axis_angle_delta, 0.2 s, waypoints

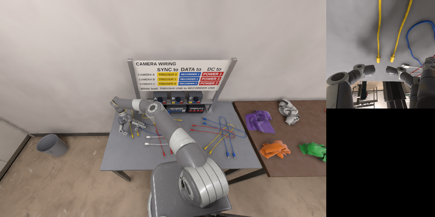R 532 340 48, -47 -21 -86, 21 -97 12, 26, tips 0 -26 158, 30 120 161, 0 23 160, -30 125 157. Base. Camera 15 146 988, 61 -9 -79, -14 -99 0

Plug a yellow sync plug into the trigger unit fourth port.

position: 0.0 0.0 -0.4; gripper: 2.4; thumb: 0.0 0.3 0.0; index: 0.0 0.4 -0.4; middle: 0.0 -0.2 0.0; ring: 0.0 0.0 0.0
base: 0.0 0.0 0.0
